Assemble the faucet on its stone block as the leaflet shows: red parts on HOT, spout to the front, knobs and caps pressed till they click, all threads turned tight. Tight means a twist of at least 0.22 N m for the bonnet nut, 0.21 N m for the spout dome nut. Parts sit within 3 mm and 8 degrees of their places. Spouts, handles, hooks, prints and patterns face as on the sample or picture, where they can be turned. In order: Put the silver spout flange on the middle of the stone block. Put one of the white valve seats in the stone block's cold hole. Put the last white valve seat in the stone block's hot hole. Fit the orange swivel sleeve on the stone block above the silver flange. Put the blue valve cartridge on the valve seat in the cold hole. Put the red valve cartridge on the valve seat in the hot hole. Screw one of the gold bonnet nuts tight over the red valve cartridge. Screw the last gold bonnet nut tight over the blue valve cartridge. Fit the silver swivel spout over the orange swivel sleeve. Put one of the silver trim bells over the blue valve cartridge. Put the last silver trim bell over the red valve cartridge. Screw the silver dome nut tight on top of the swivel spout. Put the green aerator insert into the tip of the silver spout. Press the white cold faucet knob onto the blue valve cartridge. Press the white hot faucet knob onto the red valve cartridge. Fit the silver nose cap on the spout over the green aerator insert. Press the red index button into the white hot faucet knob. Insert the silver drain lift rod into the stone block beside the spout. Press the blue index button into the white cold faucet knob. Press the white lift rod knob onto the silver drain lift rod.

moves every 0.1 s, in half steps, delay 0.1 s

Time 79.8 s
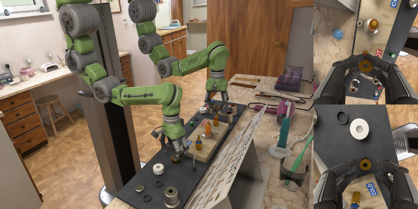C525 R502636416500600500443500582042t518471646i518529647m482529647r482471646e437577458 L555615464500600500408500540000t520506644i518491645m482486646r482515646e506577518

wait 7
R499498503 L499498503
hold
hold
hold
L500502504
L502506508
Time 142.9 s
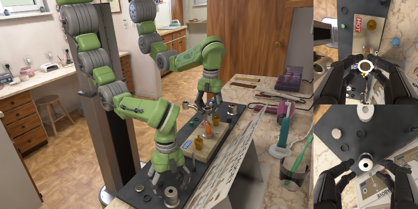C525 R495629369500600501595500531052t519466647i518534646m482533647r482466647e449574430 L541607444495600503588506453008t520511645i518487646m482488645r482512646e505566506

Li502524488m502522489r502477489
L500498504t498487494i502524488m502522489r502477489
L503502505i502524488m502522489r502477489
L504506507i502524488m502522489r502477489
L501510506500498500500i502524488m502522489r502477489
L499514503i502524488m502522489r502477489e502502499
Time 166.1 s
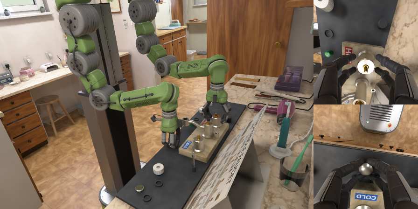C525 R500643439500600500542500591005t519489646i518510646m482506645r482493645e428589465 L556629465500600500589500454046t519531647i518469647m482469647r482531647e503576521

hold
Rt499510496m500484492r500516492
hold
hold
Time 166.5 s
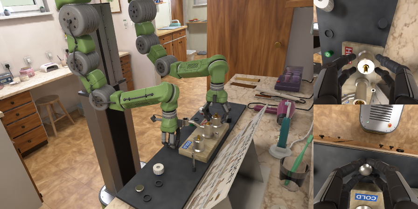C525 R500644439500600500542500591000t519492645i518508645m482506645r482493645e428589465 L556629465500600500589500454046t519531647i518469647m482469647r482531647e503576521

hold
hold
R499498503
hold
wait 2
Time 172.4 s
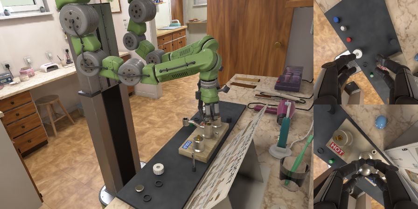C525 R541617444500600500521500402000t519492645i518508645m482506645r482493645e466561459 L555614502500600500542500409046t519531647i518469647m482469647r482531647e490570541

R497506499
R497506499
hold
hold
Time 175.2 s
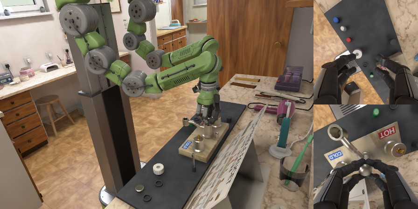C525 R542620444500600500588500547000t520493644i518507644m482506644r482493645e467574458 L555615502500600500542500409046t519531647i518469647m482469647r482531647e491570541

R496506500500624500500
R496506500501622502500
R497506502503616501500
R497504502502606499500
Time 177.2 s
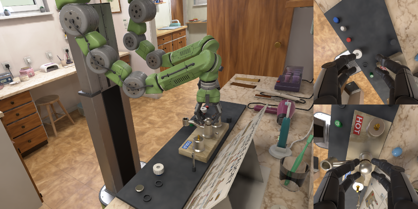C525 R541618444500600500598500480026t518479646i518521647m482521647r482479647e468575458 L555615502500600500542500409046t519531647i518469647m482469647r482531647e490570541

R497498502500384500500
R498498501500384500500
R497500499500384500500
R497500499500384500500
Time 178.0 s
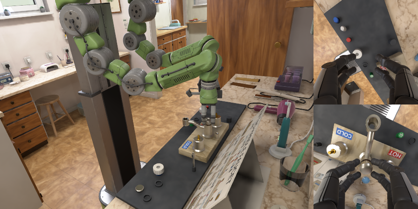C525 R541618444499600500511500599024t518480646i518520647m482520647r482480647e467572458 L555615502500600500542500409046t519531647i518469647m482469647r482531647e490570541

R497498499500384500500
R497498499500384500500
R497500499499384498500
R498500501500384500500
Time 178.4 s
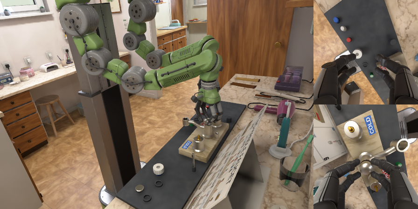C525 R541618444499600500434500575024t518480646i518520647m482520647r482480647e467570458 L555615502500600500542500409046t519531647i518469647m482469647r482531647e490570541

R497498502500384500500
R497498502500384500500
R497498499502384499500
R497498499502384499500
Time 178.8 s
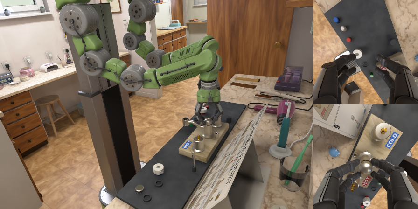C525 R541618444500600499400500501024t518480646i518520647m482520647r482480647e466568459 L555615502500600500542500409046t519531647i518469647m482469647r482531647e490570541

R497498499499384498500
R497498499499386498500
R498498501500384500500
R498498501500384500500
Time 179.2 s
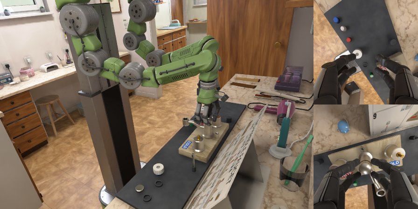C525 R541618444500600500432500427024t518480646i518520647m482520647r482480647e466565459 L555615502500600500542500409046t519531647i518469647m482469647r482531647e490570541

R498500501500386500500
R497500499500392500500
R497498499500400500500
R497498499500422500500
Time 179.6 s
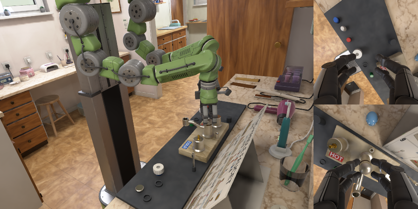C525 R541618444500600500505500400024t518480646i518520647m482520647r482480647e465562459 L555615502500600500542500409046t519531647i518469647m482469647r482531647e490570541

R498498501500446500500
R497500499500472500500
R497498499500490500500
hold
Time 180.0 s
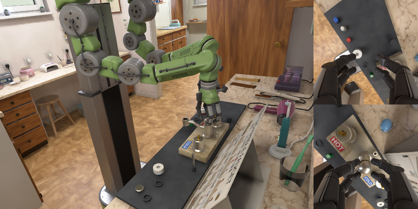C525 R541618444500600500538500408024t518480646i518520647m482520647r482480647e465561459 L555615502500600500542500409046t519531647i518469647m482469647r482531647e490570541

hold
R498500501t500502500i500497500m500497500r500503500
R498502501t500504500i500495500m500495500r500505500
Rt500504500i500495500m500495500r500505500
R498500501500502500500t500504500i500495500m500495500r500505500
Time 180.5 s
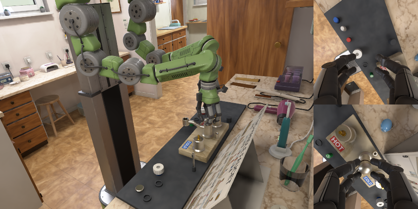C525 R541618444500600500538500408020t518482646i518518647m482518647r482482647e465561459 L555615502500600500542500409046t519531647i518469647m482469647r482531647e490570541

R497498499500518500500t500504500i500495500m500495500r500505500
R496498500500538500500t500504500i500495500m500495500r500505500
R497498499499566498500t500504500i500499500m500495500r500500499
R498500501499588498500t500499500i500501500m500495500r500499500
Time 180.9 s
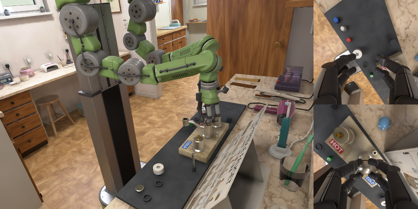C525 R541619444500600500526500403011t518486647i518513647m482513647r482487647e465561459 L555615502500600500542500409046t519531647i518469647m482469647r482531647e490570541

R498498501500602500500t500501499i500498499m500498499r500502499
R497498499502610499500t500505498i500491497m500493497r500510497
R498498501500616500500t500511496i500485494m500486493r500515494
R498498501500616500500t500512495i500483492m500483492r500517493
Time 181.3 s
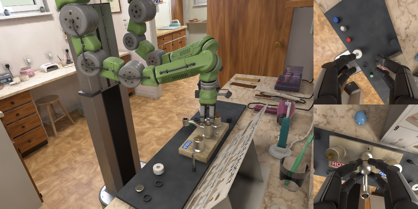C525 R541619444500600500457500410009t518486646i518511646m482511647r482488646e466564459 L555615502500600500542500409046t519531647i518469647m482469647r482531647e490570541

R500496500500616500500i500485493
R499494498499616498500t500509496i500485493
R499494498499616498500
R499494498500616500500
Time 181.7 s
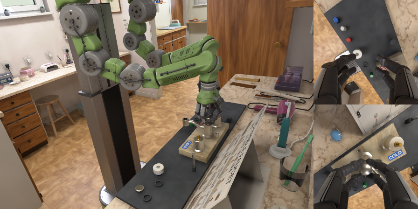C525 R541619444500600500404500471002t519490645i518508645m482507645r482492645e466567459 L555615502500600500542500409046t519531647i518469647m482469647r482531647e490570541

R499494498500616500500
R499494498500616500500
R499494498500618500500
R499494498500616500500
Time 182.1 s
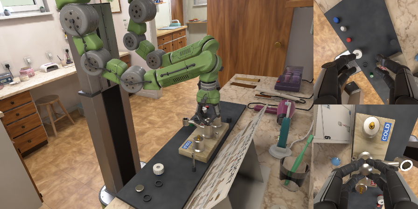C525 R541619445500600500414500551002t519490645i518508645m482507645r482492645e466570459 L555615502500600500542500409046t519531647i518469647m482469647r482531647e490570541

R498492497498616501500
R496492498498616501500
R496494498499616498500
R496492498499616498500
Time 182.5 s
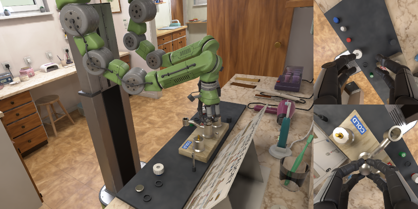C525 R541619445499600500480500598002t519491645i518508645m482507645r482492645e467572458 L555615502500600500542500409046t519531647i518469647m482469647r482531647e490570541

R496492498500616500500
R496492498500616500500
R496492498500616500500
R497492499499616498500
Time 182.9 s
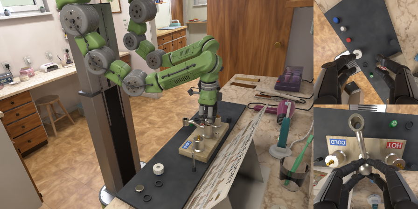C525 R541619444499600500559500581002t520491645i518508646m482507646r482492645e467574458 L555615502500600500542500409046t519531647i518469647m482469647r482531647e490570541

R496492500499616498500
R496492500500616500500
R496492500500618500500
R496492500500614500500
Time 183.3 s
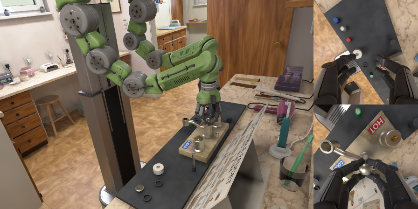C525 R541619444500600500599500511002t520491645i518508646m482508646r482492645e468575458 L555615502500600500542500409046t519531647i518469647m482469647r482531647e490570541

R496492500499610498500
R496492500499600498500
R497492499500578500500
R497492499500554500500
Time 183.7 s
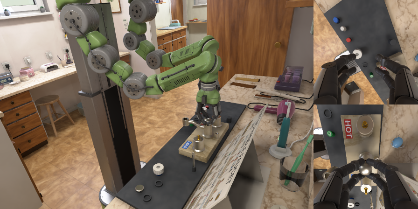C525 R541619444500600500578500437002t520491645i518508646m482507646r482492645e467576458 L555615502500600500542500409046t519531647i518469647m482469647r482531647e490570541

R497492499500530500500
hold
hold
R496490500
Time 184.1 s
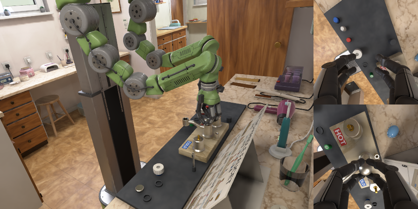C525 R541619444500600500559500419002t520491645i518508645m482507646r482492646e468576458 L555615502500600500542500409046t519531647i518469647m482469647r482531647e490570541

Rt499504498i500491496m500492496r500508496
Rt499496500i500502499m500504499r500497499
R497490502499496498500t499490501i500510501m500511501r500489501
R498490501499482498500t499490501i500512501m500512501r500489501
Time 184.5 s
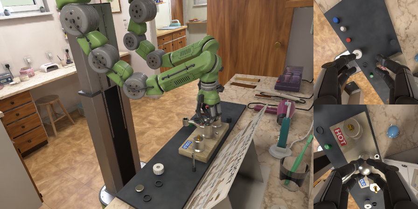C525 R541619444500600500560500420007t519488645i518510646m482510646r482489646e468577458 L555615502500600500542500409046t519531647i518469647m482469647r482531647e490570541

R496494500500462500500t499492501i500510501m500511501r500490501
R496502500501436502500t500497500i500505500m500505500r500495500
R497502499501412502500t500500501i500501500m500501500r500499500
R499502498500396500500t500501500i500499500r500501500
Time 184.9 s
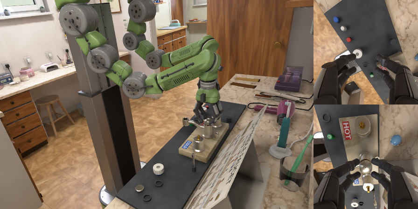C525 R541618444500600500583500444026t518479646i518521647m482521646r482479647e468576458 L555615502500600500542500409046t519531647i518469647m482469647r482531647e490570541

R497500499500388500500t500501500
R497498502500386500500
R497498502500384500500
R497498502500384500500
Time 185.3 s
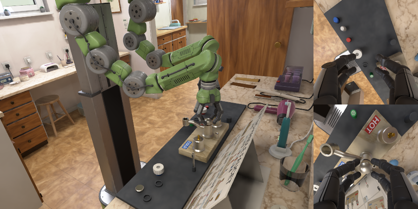C525 R541618444500600500598500521024t518480647i518520647m482520647r482480647e468575458 L555615502500600500542500409046t519531647i518469647m482469647r482531647e490570541

R497498499500384500500
R497500499500384500500
R499498498500386500500
R498498501500386500500
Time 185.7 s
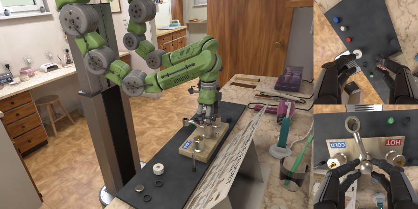C525 R541618444500600500550500587024t518480647i518520647m482520647r482480647e467573458 L555615502500600500542500409046t519531647i518469647m482469647r482531647e490570541

R497498502500386500500
R497498502500384500500
R497498499500384500500
R497498499500384500500
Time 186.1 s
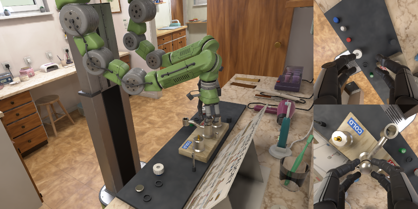C525 R541618444499600500470500595024t518480647i518520647m482520647r482480647e467572458 L555615502500600500542500409046t519531647i518469647m482469647r482531647e490570541

R497498499500384500500
R498500501500384500500
R498498501499384498500
R498498501499384498500
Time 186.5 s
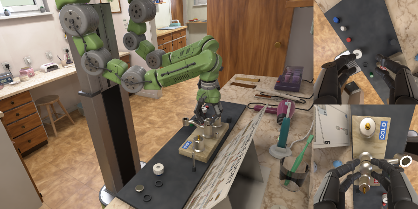C525 R541618444499600500409499542024t518480647i518520647m482520647r482480647e467569458 L555615502500600500542500409046t519531647i518469647m482469647r482531647e490570541

R497498499500384500500
R497498499500386500500
R497500499500386500500
R497500499500384500500
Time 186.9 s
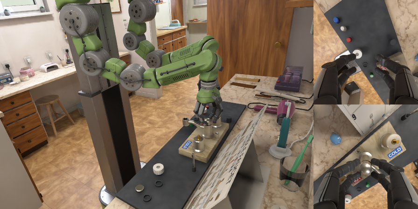C525 R541618444500600499408500461024t518480647i518520647m482520647r482480647e466567459 L555615502500600500542500409046t519531647i518469647m482469647r482531647e490570541

R497498499500384500500
R498498501500386500500
R498498501500386500500
R498498501500390500500
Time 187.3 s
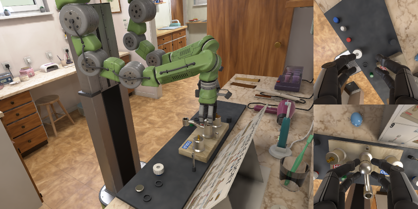C525 R541618444500600499467499406024t518480647i518520647m482520647r482480647e466564459 L555615502500600500542500409046t519531647i518469647m482469647r482531647e490570541

R496498500502400499500
R497498499502422499500e499478498 Le502502499
R497498499500446500500
R498498501500472500500
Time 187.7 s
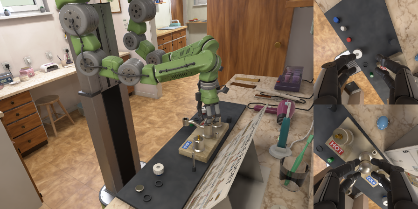C525 R541618444500600500530500405024t518480647i518520647m482520647r482480647e465561459 L555615502500600500542500409046t519531647i518469647m482469647r482531647e490571541

R497500502500490500500
hold
hold
R497502499t500503500i500497500m500497500r500503500
R497504499t500505500i500495500m500495500r500505500
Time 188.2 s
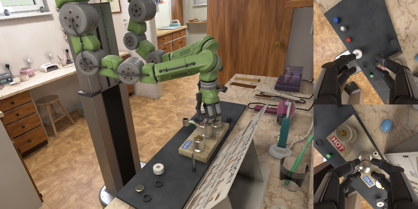C525 R541618444500600500538500408024t518480647i518520647m482520647r482480647e465560459 L555615502500600500542500409046t519531647i518469647m482469647r482531647e490571541

Rt500505500i500495500r500505500
R498500501500502500500t500505500i500495500m500495500r500505500
R498500501500518500500t500505500i500495500m500495500r500505500
R498500501500538500500t500499500i500495500m500495500r500505500
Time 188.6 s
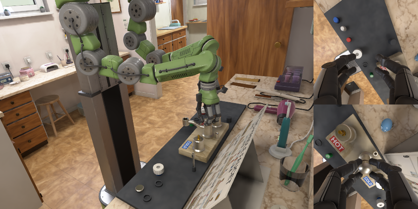C525 R541619444500600500538500407014t518485647i518515647m482515647r482485647e465560459 L555615502500600500542500409046t519531647i518469647m482469647r482531647e490571541

R497498499500566500500t500498500i500499500m500495500r500505500
R497498499500588500500m500498500r500500499
R497498499499604498500t500507498i500493497m500494497r500506497
R498498501499610498500t500512496i500486494m500488494r500511494
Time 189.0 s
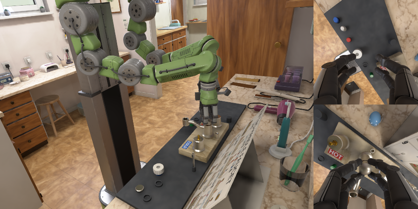C525 R541619444500600500495500400013t518484647i518513647m482512647r482489647e465562459 L555615502500600500542500409046t519531647i518469647m482469647r482531647e490571541

R498498501500614500500t500514494i500483492m500485492r500516492
R500496500500616500500t500511495r500515493
R499494498500618500500m500487494
R499492498500616500500
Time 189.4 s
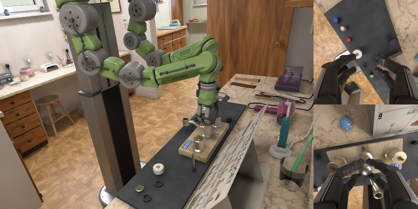C525 R541620444500600500424500435003t519490645i518509645m482508645r482492645e465565459 L555615502500600500542500409046t519531647i518469647m482469647r482531647e490571541

R499494498500616500500
R499492498499616498500
R499492498499616498500
R499492498500616500500
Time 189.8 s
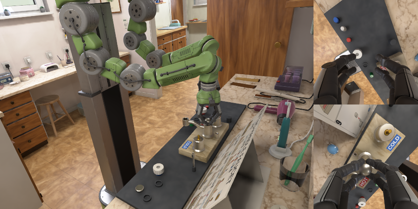C525 R541620444500600500401500512001t519491645i518508645m482508645r482492645e466568459 L555615502500600500542500409046t519531647i518469647m482469647r482531647e490571541

R499492498500616500500
R498492497500616500500
R498492497500616500500
R498492497500616500500
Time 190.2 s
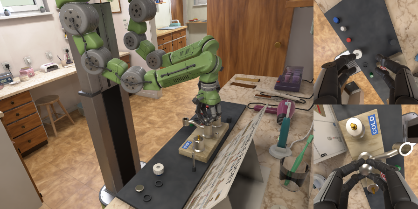C525 R541620445499600500442499582001t519491645i518508645m482508645r482492645e466570459 L555615502500600500542500409046t519531647i518469647m482469647r482531647e490571541

R496492498497616499500
R496492498497616499500
R496492498500616500500
R496492498502616499500
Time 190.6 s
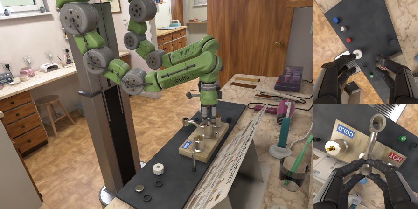C525 R541620445499600500522500598001t520491645i518508645m482508645r482492645e467572459 L555615502500600500542500409046t519531647i518469647m482469647r482531647e490571541

R496492498500616500500
R496492498500616500500
R496492498499616498500
R497492499499616498500
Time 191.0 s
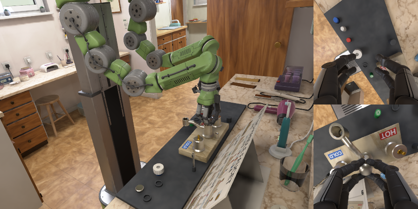C525 R541620444499600501587500550001t520492645i518508645m482508645r482492645e467573458 L555615502500600500542500409046t519531647i518469647m482469647r482531647e490571541

R497492499500616500500
R497492499500614500500
R497492499500610500500
R496492500500600500500
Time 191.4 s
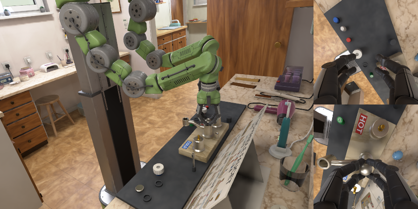C525 R541620444500600501598500479001t520491645i518508645m482508645r482492645e467575458 L555615502500600500542500409046t519531647i518469647m482469647r482531647e490571541

R496492500499578498500
R497492499499556498500
R497490499500530500500
hold
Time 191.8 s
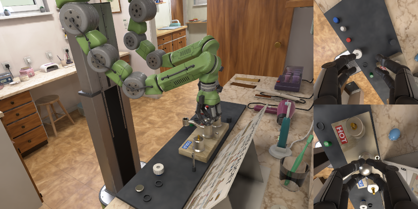C525 R541620444500600500563500422001t520491645i518508645m482507645r482492645e467576458 L555615502500600500542500409046t519531647i518469647m482469647r482531647e490571541

hold
Rt499508497r500513494
Rt499504498i500492496m500494496r500508496
R496488500t499495500i500503500m500504500r500497500
R496490500500498500500t499490501i500511501m500511501r500489501
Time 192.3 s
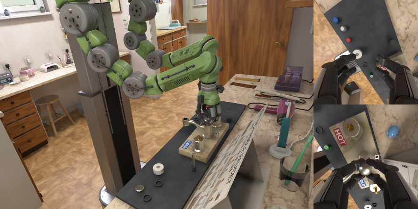C525 R541620444500600500559500420001t520491645i518508645m482507645r482492645e467576458 L555615502500600500542500409046t519531647i518469647m482469647r482531647e490571541

R497490499500482500500t499489501i500511501m500512501r500488501
R496494500500462500500t499492501i500510501m500511502r500490501
R496502500500434500500t500497501i500504501m500505501r500495501
R498504501500412500500i500501500m500501500r500499500
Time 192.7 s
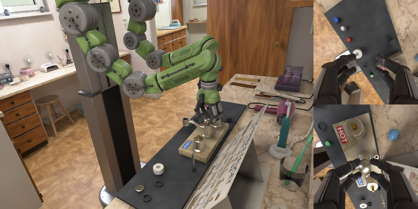C525 R541618444500600500569500428024t519480646i518519646m482519646r482480646e468575458 L555615502500600500542500409046t519531647i518469647m482469647r482531647e490571541

R498500501500396500500t500501500i500499500m500499500r500501500
R497500502500388500500
R496498500500386500500
R496498500500386500500
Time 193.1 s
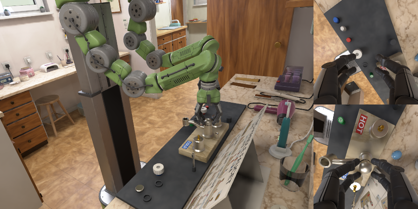C525 R541619444500600500600500490025t519479647i518520647m482520647r482479647e467574458 L555615502500600500542500409046t519531647i518469647m482469647r482531647e490571541

R497498499500384500500
R498500501500384500500
R500498500500384500500
R498498501500384500500
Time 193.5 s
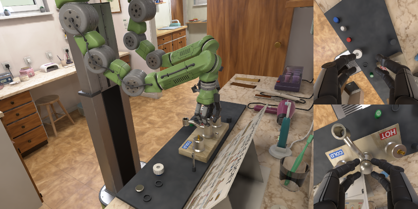C525 R541619444500600501574500567024t518480647i518520647m482520647r482480647e467573458 L555615502500600500542500409046t519531647i518469647m482469647r482531647e490571541

R497500499500384500500
R497498499500384500500
R498496501500386500500
R497498502499384498500
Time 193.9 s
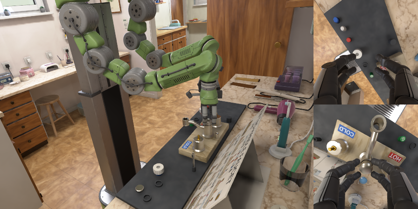C525 R541619444499600500500500600024t518480647i518520647m482520647r482480647e467571458 L555615502500600500542500409046t519531647i518469647m482469647r482531647e490571541

R497500499499384498500
R497500499500384500500
R497498499500384500500
R498498501500384500500
